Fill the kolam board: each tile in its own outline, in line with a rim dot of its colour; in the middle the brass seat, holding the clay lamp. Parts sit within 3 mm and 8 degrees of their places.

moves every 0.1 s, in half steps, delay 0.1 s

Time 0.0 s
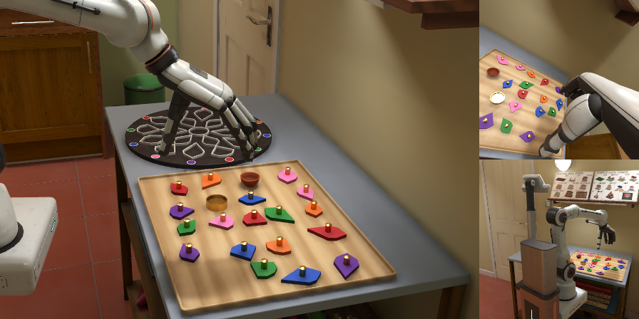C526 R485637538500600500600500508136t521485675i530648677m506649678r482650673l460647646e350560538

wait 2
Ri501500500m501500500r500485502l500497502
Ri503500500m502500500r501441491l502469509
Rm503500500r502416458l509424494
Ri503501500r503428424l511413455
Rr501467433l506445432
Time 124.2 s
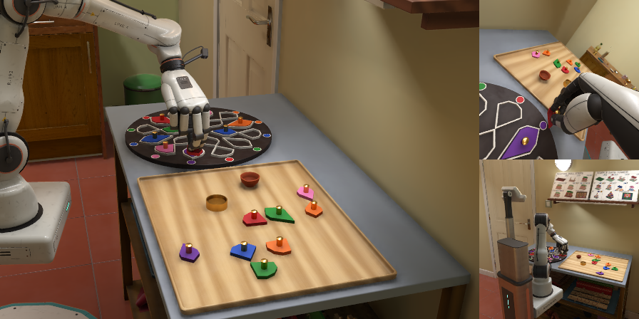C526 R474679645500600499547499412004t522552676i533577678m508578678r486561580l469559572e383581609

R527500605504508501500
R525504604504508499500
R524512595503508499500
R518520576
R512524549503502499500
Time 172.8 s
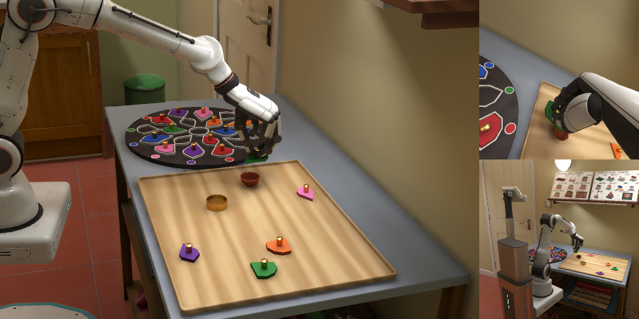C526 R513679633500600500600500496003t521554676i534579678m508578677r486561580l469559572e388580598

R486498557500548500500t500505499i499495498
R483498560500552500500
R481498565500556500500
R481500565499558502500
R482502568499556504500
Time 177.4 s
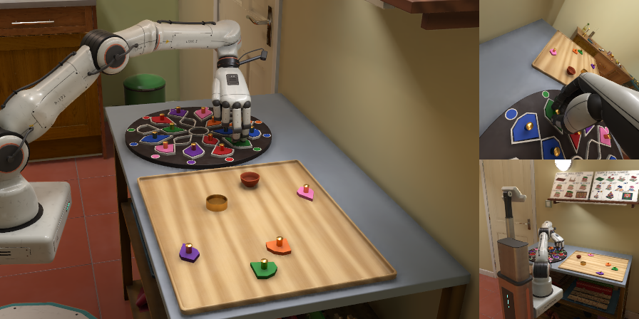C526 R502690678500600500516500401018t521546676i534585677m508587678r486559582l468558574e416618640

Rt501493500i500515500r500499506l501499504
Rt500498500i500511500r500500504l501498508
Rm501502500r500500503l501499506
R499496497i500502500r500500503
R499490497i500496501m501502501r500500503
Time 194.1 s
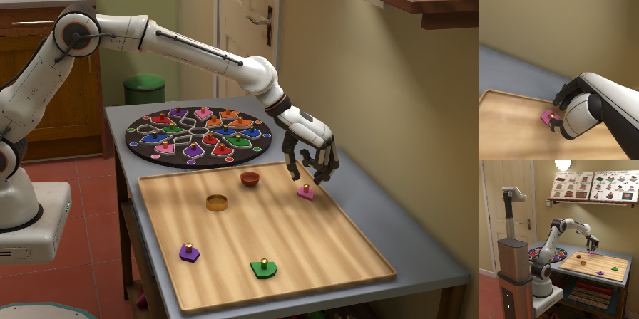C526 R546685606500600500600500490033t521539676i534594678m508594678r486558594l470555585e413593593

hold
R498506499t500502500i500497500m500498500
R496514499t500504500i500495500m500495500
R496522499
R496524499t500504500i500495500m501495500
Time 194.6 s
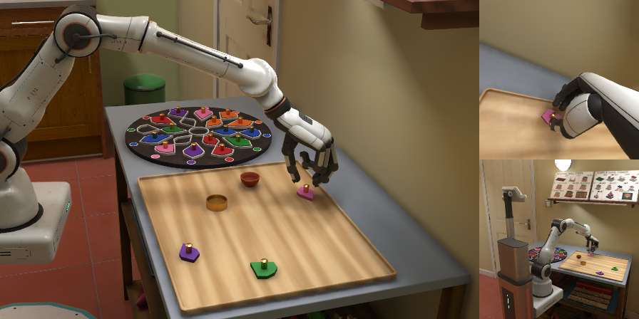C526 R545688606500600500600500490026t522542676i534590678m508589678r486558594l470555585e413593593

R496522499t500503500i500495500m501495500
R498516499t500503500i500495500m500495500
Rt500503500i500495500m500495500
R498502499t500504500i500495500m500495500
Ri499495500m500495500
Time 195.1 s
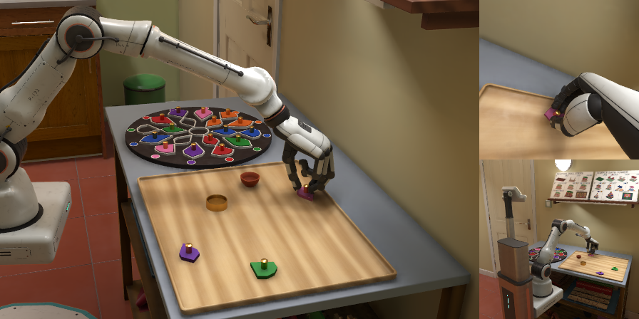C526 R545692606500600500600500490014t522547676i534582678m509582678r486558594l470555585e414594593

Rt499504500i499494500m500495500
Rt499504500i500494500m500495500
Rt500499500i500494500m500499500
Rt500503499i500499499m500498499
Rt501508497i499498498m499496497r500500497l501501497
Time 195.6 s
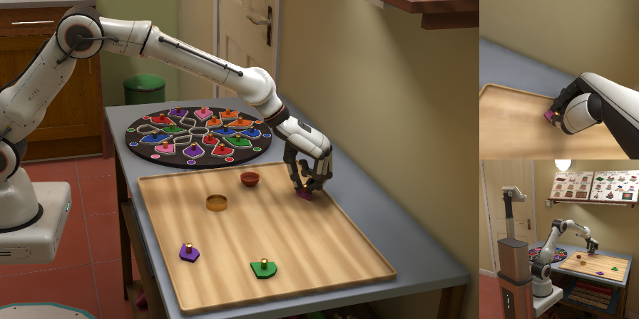C526 R545692606500600500600500490007t522548677i534575678m509578678r486558594l470555585e414594593

Rt501512497m499495497r500500496l501501496
Rt500508498m500496498r500500496
R498496499r500500496l501501496
R498486499t499504499r500500496
R498472499r500501496l501501497
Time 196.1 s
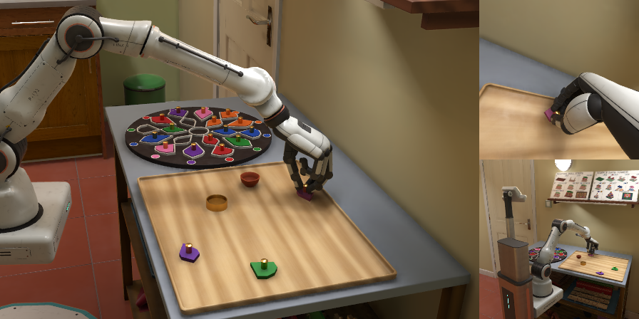C526 R545691606500600500600500490004t522551676i533576677m509578678r486558587l470557579e414593593

R496456501500498500500t499504499r500501496l500501497
R492448506500494500500i500499500m499497499r500501496l500501497
R479452518500484500500l500501497
R458466534500470500500r499502498
R440480549500456500500t499505498i499498499m500495498r499502498
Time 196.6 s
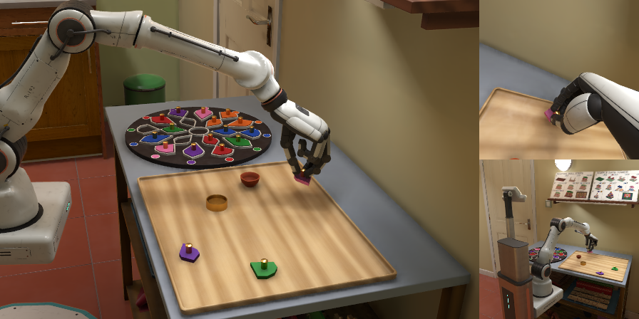C526 R539680611500600499600500507005t522551676i534576678m509578678r486559582l470559574e408589593

R428492559500448500500t499506498l500500499
R424498564502444501500r500501498l500500498
R422500566501442503500r500501498
R422498566501442503500l500501499
R421498568503442503500
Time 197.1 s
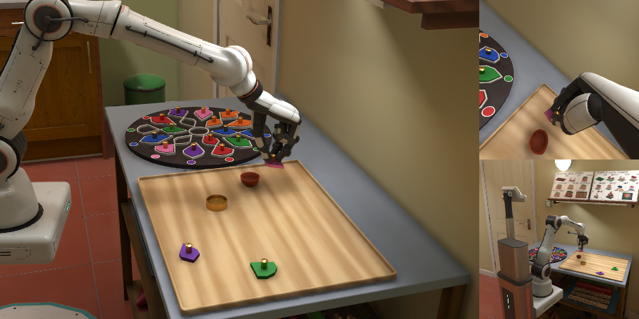C526 R521679627501600498585500552004t522551676i533575677m509578678r486561580l469559573e397583593

R419498567503440503500
R419500567503440503500
R419500567503440503500
R419500567503440503500
R421498568503442503500
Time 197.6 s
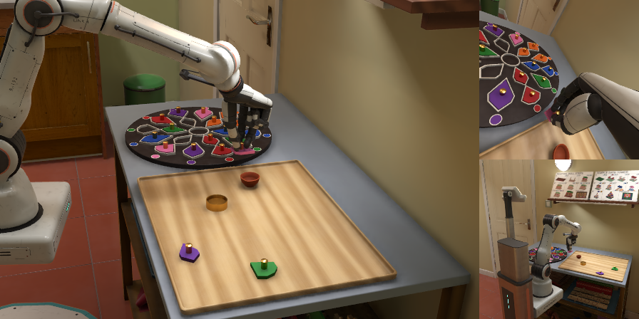C526 R499679646502600499545500589004t522551676i533575677m509578678r486561580l468560573e392581594

R422500566501442504500
R422500566501442504500
R422500566501442503500
R419500567501442503500
R419500567501442504500
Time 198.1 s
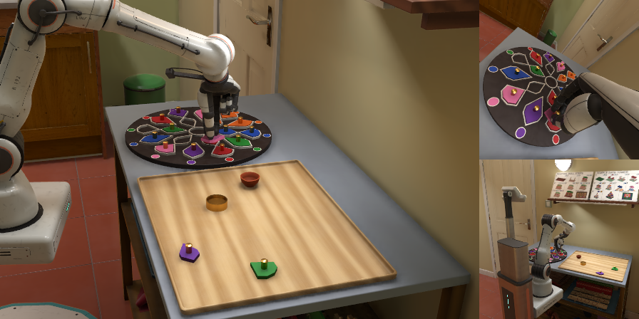C526 R478679664502600499492501600004t522551676i533575677m509578678r486561580l468560573e392582599

R422506564501444504500
R427512561501446504500t498506498i500499500
R441520547501458504500
R460524530501472503500
R478522515501484503500
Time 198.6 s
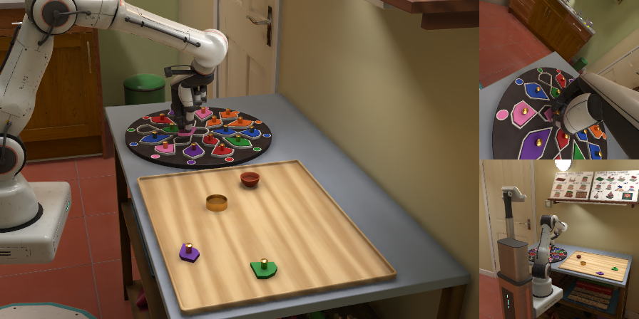C526 R462684678501600499451501587004t521551676i533575678m509578678r486561580l468560573e396585606

R492514504
R496508499t499505499
Rt499504499r500500501l501499501
Ri500499500r500499502l501499502
Ri500500501
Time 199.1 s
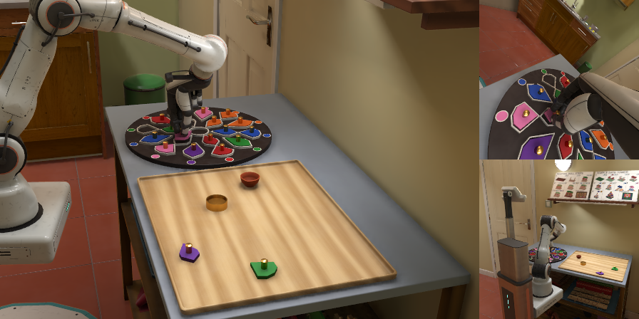C526 R461686679500600500449500586004t521551676i533575678m509578678r486560581l469559573e397585607

R499498497500498500500
R499498497500490500500
R499502496502484501500
R499506496502484501500
R499508496500486500500t499505499i500499499
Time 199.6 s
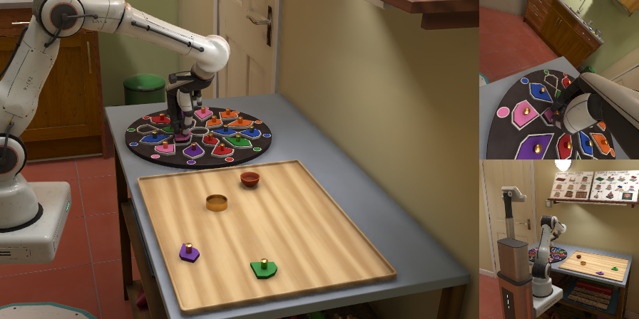C526 R461687678500600501441500581005t521551676i534576679m509578678r486560582l469559574e399587609

R499508497
R499512497
R499510497
R498506499
hold
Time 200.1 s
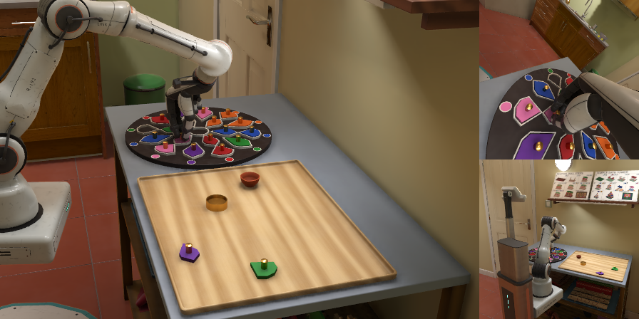C526 R461690678500600500439500579004t521551676i534576678m509578678r486560582l469559574e401588610

hold
R499500497t499506499r500501499l501500499
Rt499505499
Rt499504499m500496499
Rt500501500m500499500r500499500l500500501
Rt500499500i500501500m500501500r500499501
Rt500498500i500502500
Rt500498500i500502500m500502500
Rt500497500i500503500m500503500
Rt500493500i500507500m500508500r500500502l500499501
Rt500486500i500514500m500514499r500499503l500499502
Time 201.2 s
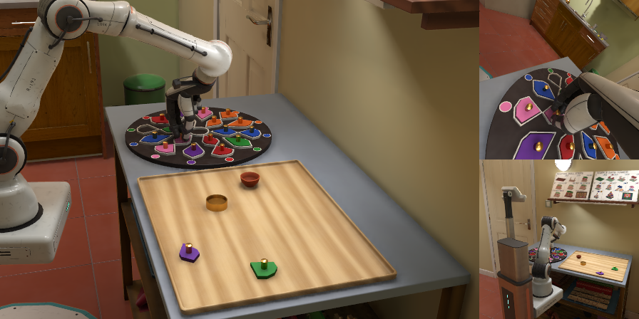C526 R461690678500600500439500579012t522548676i534579678m509582678r486560583l469558575e401588610

Rt500487500m500513500l501497505
Rt500495500i500514500m500509500r500499503l502497505
Rt500501500i500507500m500502500r500500503l502498505
Ri500502500r500500503
R499496497r500500503l500500503
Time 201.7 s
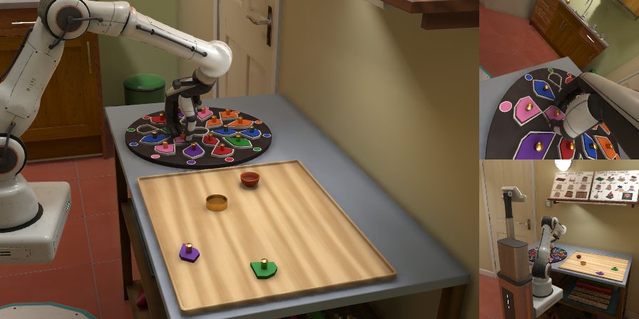C526 R461690678500600500439500579035t522538677i534596678m509595678r486559588l470555581e401588610

R499488497m500499500r500500503
R499480497i500499500r499500503l500500502
R499472497r499500503l500501502
R500466494r500499502
R507468475500504500500r500499502
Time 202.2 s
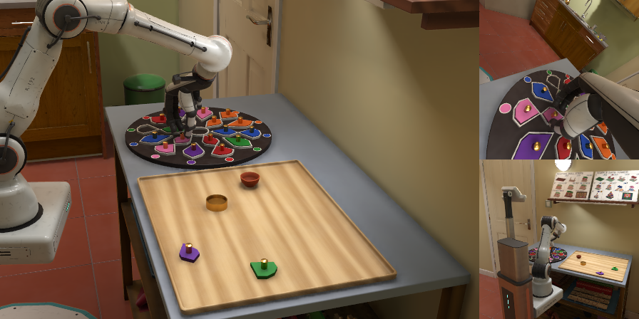C526 R461685678500600500439500579034t522539677i534594678m509594678r486558593l469555585e399587609

R515476452500510500500
R525488422500516500500
R535496396500520500500
R538498380499522502500
R539498378497524501500
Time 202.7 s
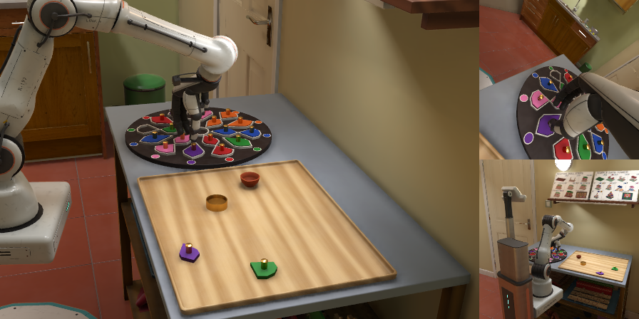C526 R469682655500600501452499588034t522539677i534594678m509594678r486557594l469556585e396584599

R541498379498524499500
R541500377498524499500
R542500375498526499500
R542500375496526501500
R541498379496524501500
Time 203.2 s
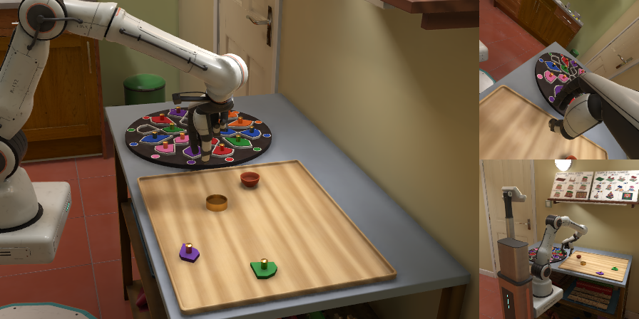C526 R480682622500600501474499597034t522539677i534594678m509594678r486557594l469556585e397583589

R541498379498524499500
R542500375498524499500
R542500375496524499500
R541500379496524499500
R540500381498524499500
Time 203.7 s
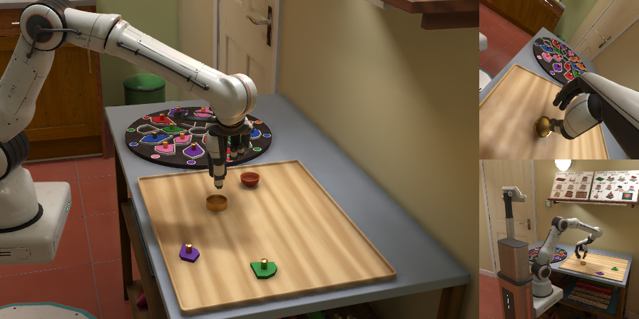C526 R492682589500600501497499600033t522539677i534594678m509594678r486557594l469556585e403587578

R541500379498524499500
R543498379496524499500
R541498377496524499500
R541500379498524499500
R540500381498524499500
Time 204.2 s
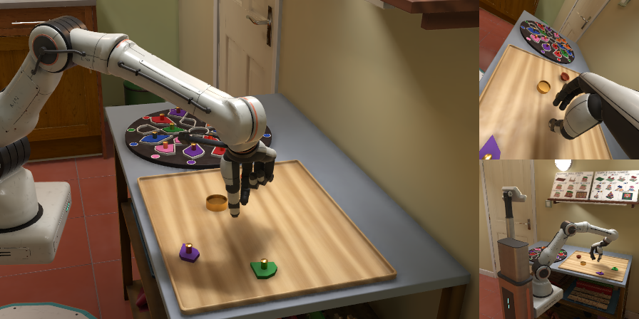C526 R504681556499600501520499598033t522539677i534594678m509594678r486557594l469556585e411595564

R543500377496526499500
R541502383496524499500
R539506391496522499500
R530510415497518497500
R521512442497512497500
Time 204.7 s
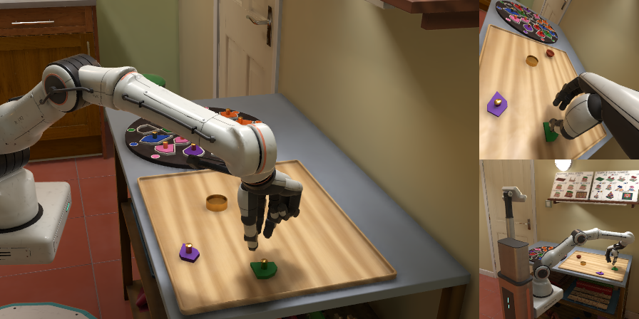C526 R514683525499600501540500591033t522539677i534594678m509594678r486557594l469556585e420611549

R510508472
R505506491498502499500
hold
hold
hold
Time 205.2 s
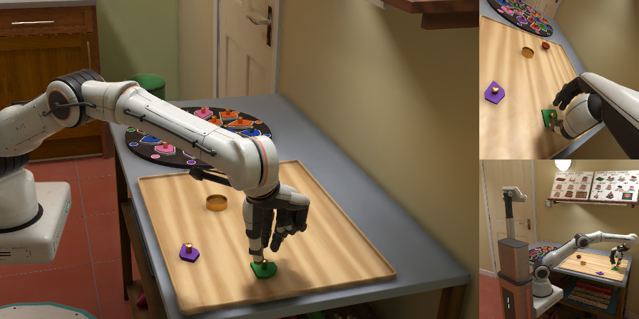C526 R516685521499600500543500590033t522539677i534594678m509594678r486557594l469556585e421614546

hold
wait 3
R497498503
hold
hold
hold
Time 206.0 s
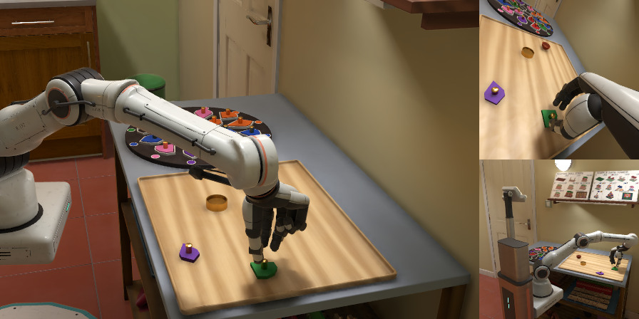C526 R516685522499600500543500590033t522539677i534594678m509594678r486557594l469556585e421614547

R500506500t500505500i500496500m500496500
R498514499
R498522499i500496500m500496500
R498524499t500504500i500496500m500496500
R498520499t500504500i500496500m500496500
R497514501i500496500m500496500
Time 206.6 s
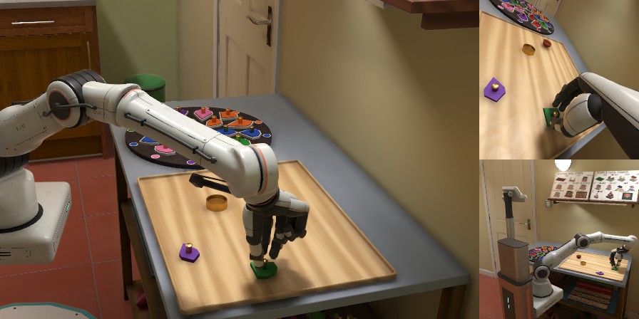C526 R516690521499600500543500590022t522545677i534588678m509588678r486557594l469556585e421615546

Rt500504500i500496500m500495500
R499500502t499504500i500496500m500496500
Rt499504500i500496500m500495500
Rt500504500i500496500m500495500
Rt500504500i500496500m500495500
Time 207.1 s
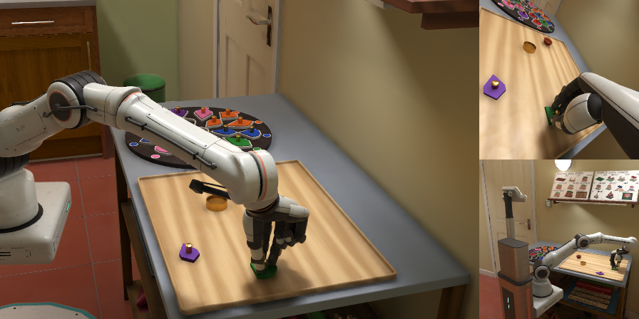C526 R516692521499600500543500590009t521551677i534581678m509581678r486557594l469556585e422615546

Rt500499500i500495500m500500499
Rt500499500i500495500m500501500
Rt500504499i500499500m500498499
Rt501510498i499499499m500495499r500500498l501500498
Rr500500496l501501496
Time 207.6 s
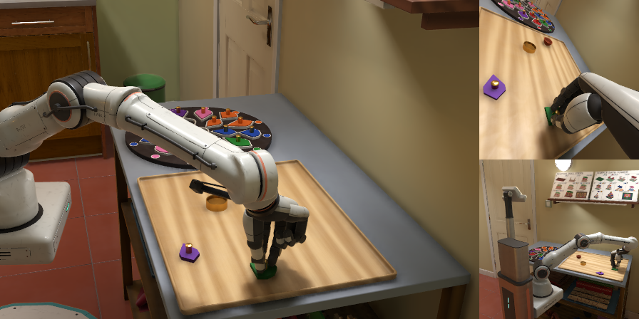C526 R516692521499600500543500590006t521551677i534578678m509580678r486557594l469556585e422615546

R497496501t501510497i499497498r500500496
R497486501t500507497r500500496l501501496
R497472501t500506498i499497499r500500496l501501496
R496456505499502497500r500501496
R493450513501504498500r500501496l500501497
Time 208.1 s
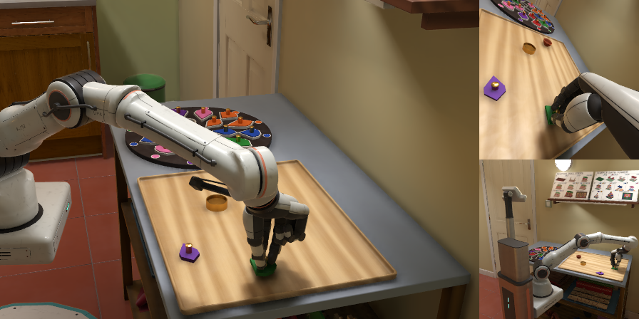C526 R516688521500600500543500590005t522553676i534579678m509579678r486557587l470557579e420613547

R484456533500514500500r500501496l500501497
R474466555499522502500t500508498r500501496l500501497
R466478573500528500500m499495498r500501497l500501497
R462492578501532498500r500501497l500501497
R459498581500534500500r499502498
